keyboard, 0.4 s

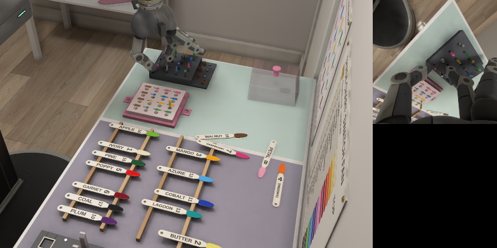R -62 691 991, 7 100 4, 88 -8 47, 11, tips 0 -18 176, 30 123 159, 0 16 178, -30 123 159. Base. Camera 739, 2 68 73, 100 -3 0

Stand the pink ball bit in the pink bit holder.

> x10 thumb 0 5 0 middle 0 -5 0
